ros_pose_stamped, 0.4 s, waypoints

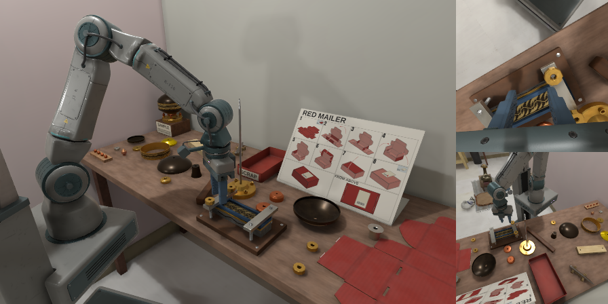R 171 -413 111, 0 0 -100, 75 66 0, 43. Base. Camera -451 -653 528, 87 29 -40, 31 -95 -3
pose: {position: {x: 0.1706, y: -0.4135, z: 0.1105}, orientation: {x: -0.412, y: -0.911, z: -0.002, w: 0.001}}
gripper: {position: 0.0425}
base: {forward: 0.0000, left: 0.0000, turn_left: 0.000}

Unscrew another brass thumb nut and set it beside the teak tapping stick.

pose: {position: {x: 0.1864, y: -0.3784, z: 0.0838}, orientation: {x: -0.629, y: -0.777, z: -0.004, w: 0.004}}
